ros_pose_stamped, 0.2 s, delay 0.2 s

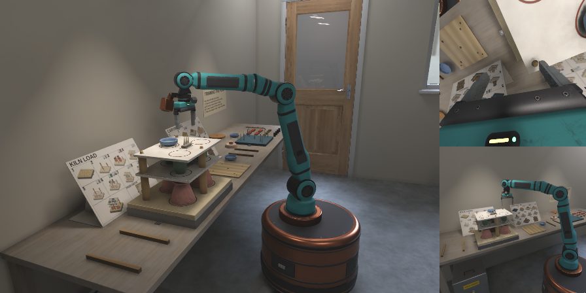R 719 198 327, 0 1 -100, 59 81 1, 106. Base. Camera 533 1759 648, 1 -96 -27, -100 0 -3
pose: {position: {x: 0.7194, y: 0.1982, z: 0.3270}, orientation: {x: 0.308, y: 0.951, z: 0.004, w: 0.000}}
gripper: {position: 0.1058}
base: {forward: 0.0000, left: 0.0000, turn_left: 0.000}

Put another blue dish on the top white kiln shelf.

pose: {position: {x: 0.6835, y: 0.0856, z: 0.3101}, orientation: {x: 0.308, y: 0.951, z: 0.001, w: 0.001}}
